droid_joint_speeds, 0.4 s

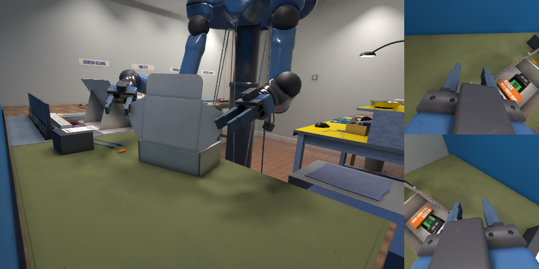R joints 12 12 96 46 -63 -54, 660 -197 173, 74 49 -46, 58 -81 6, 50. L joints 12 13 94 46 -64 -55, 665 192 172, 73 -51 -46, -60 -80 -6, 49. Torso joints 695. Base. Camera 1171 379 272, -87 -44 -23, -46 89 4

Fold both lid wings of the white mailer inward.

[-0.16, -0.38, 0.41, -0.41, 0.36, 0.51, 0.47, -0.14, -0.38, 0.41, -0.36, 0.37, 0.46, 0.47, 0.000, 0.000, 0.000, 0.000]
